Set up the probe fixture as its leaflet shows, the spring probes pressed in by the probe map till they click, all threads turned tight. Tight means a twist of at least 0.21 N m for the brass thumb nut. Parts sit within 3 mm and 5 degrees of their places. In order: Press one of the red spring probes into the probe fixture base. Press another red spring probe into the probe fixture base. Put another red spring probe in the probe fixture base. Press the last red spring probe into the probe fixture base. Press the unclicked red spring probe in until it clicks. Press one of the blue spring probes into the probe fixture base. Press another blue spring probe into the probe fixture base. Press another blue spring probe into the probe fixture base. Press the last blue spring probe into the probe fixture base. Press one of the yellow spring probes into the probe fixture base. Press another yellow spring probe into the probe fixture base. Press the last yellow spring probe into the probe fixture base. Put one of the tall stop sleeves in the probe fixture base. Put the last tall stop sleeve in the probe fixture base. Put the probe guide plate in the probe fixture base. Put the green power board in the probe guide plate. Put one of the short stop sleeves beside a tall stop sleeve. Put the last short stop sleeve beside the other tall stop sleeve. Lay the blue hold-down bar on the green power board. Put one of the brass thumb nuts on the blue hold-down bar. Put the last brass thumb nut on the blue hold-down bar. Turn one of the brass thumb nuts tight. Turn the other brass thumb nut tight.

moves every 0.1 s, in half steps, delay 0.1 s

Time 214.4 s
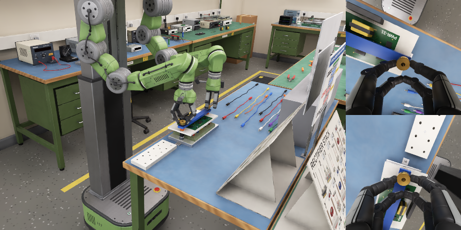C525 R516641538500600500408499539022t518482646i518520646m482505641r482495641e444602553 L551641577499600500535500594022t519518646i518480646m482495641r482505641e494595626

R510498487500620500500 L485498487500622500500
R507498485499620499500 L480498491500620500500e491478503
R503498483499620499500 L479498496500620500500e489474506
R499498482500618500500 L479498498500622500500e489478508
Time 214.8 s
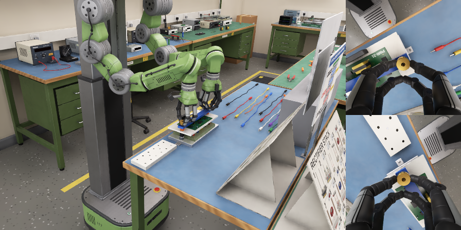C525 R518641535500600500470500595022t518482646i518520646m482505641r482495641e447603552 L548641574500600500594500534022t519518646i518480646m482495641r482505641e493591626

R496498482500618500500 L479498504500622500500
R493498484500620500500 L480498508500620500500
R489498486500620500500 L481498513500620500500
R486498489500620500500 L484498515500620500500
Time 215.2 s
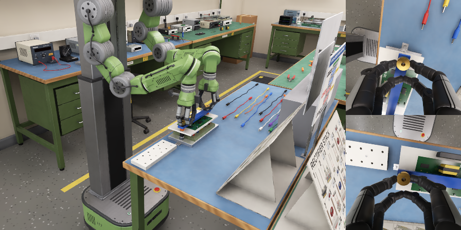C525 R518641531500600500553499585022t518482646i518520646m482505641r482495641e448606551 L544641574500600500586500450022t519518646i518480646m482495641r482505641e490587628

R483498491499618501500 L487498518500620500500e489498511
R483498494500620503500 L491498520500620500500e489504511
R482498498501620501500 L496498521500620500500e491506511
R480498503500620500500 L498498521500622500500e493502510
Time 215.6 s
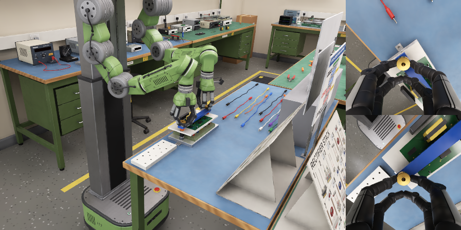C525 R514641529500600500599500514022t518482646i518520646m482505641r482495641e446606550 L542641578500600500517500402022t519519646i518480646m482495641r482505641e487586631

R480498505500620500500 L503498520500622500500
R483498508500620500500 L507498518500620500500e499502504
R486498511500620500500 L511498517499620499500e500504503
R489498514500612500500 L513498513499612499500
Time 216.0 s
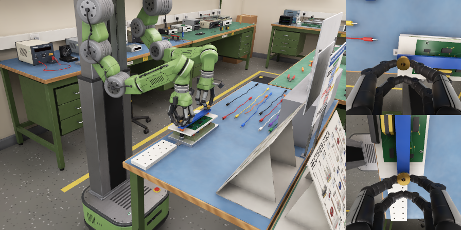C525 R511641531500600500575500434022t518482646i518520646m482505641r482495641e443606551 L543641581499600500436500423022t519519646i518480646m482495641r482505641e486586633

R493498510500572500500 L508498509500572500500
L503498503
hold
hold
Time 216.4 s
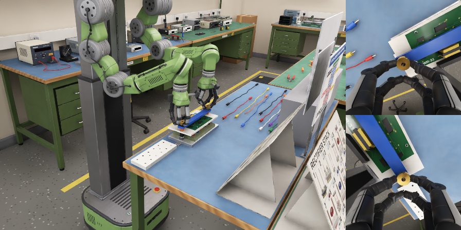C525 R510641532500600500541500409022t518482646i518520646m482505641r482495641e441606552 L544641583499600500410499457022t519519646i518480646m482495641r482505641e486585633

R499498499500496500500t501520491i499470486m500484491r500516491 L497498500500496500500t500479491i500530486m500517491r500483491
R499498499500490500500t500507498i500489497m500494498r500506498 L497498500500490500500t500493498i500511497m500506498r500494498
R500498497500482500500t500499500i500501500m500501500r500499500 L496498499500482500500t500501500i500500501m500499500r500501500
R501498496500470500500m500501500r500499500 L494498497500470500500t500501500i500499500
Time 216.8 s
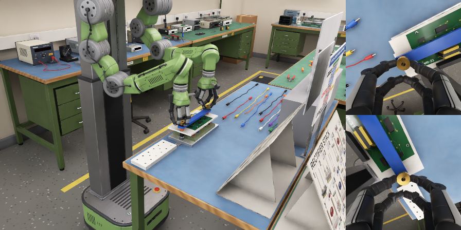C525 R510641532500600500545500411024t518481646i518520646m482506642r482494642e441606552 L544641583499600500412500453023t519520647i518480647m482494642r482506642e486585633

R504500493500436500500t500499500i500502500m500501500r500499500 L492500494500436500500t500501499i500498499m500499499r500501499
R507500490501402499500t500499500i500502500m500502500r500498500 L487500490501400499500t500502499i500498499m500498499r500502499
R511500489501386499500t500495500i500505500m500508501r500492501 L489500486501382499500t500505499i500495499m500492501r500508501
R514498492500382500500t500494500i500505500m500513503r500486503 L492500483500378500500t500506500i500495500m500487503r500514503
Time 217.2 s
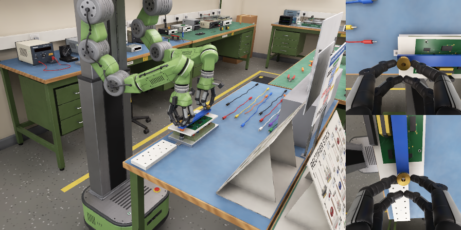C525 R511641530500600501584500446029t518478647i518523647m482508642r482492642e442605551 L543641581500600501448500414029t519523646i518477646m482492641r482508642e486587632

R517498497499380499500t500496500i500503500m500514504r500486504 L496498482499378499500t500504500i500497500m500486504r500514504
R516498502499380499500t500499500i500501500m500511503r500489503 L500498483500378500500t500500501m500489504r500511504
R516498504500382500500t500501500i500499500m500507502r500493502 L504498484500380500500m500493502r500507502
R514498509500382500500 L506498486500380500500m500496501
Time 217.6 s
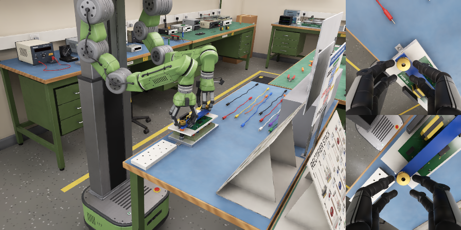C525 R515641530500600500596500529038t518473647i518527647m482523646r482478646e444602551 L542641577500600500533500406037t519527646i518474646m482477646r482523646e488592630

R514498511500380500500 L510498487500378500500
R511498514499380499500m500501500 L513500490500378500500
R505498517501382499500m500501500r500499500 L516500493500378500500r500501500
R501500518501382499500 L517498497500380500500
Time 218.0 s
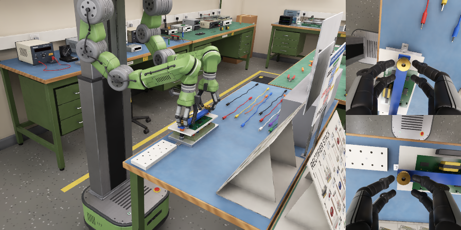C525 R518641532500600500540500592036t518474647i518526647m482525646r482475646e446598551 L545641575500600500594500466036t519526647i518474646m482475646r482525646e491596627

R498498518500382500500 L517498503500380500500
R496498518499380499500 L514498506500378500500
R493498518499380499500 L513498510501378499500
R489500517500382500500 L513498513500380500500
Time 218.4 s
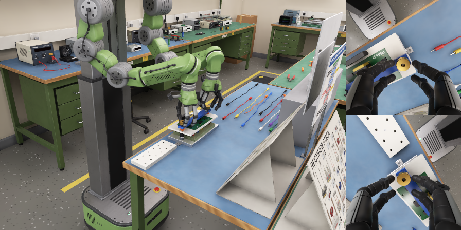C525 R518641536500600500456500590036t518474647i518526647m482526646r482474646e445595552 L549641575500600500586500551036t519526647i518474646m482475646r482526646e494599625

R486500514500382500500 L510500516500380500500
R483500511500382500500 L505500517500380500500
R480498505500380500500e489494503 L501500518500378500500e497502506
R480498503500380500500e493502501 L498498518500378500500e494496508
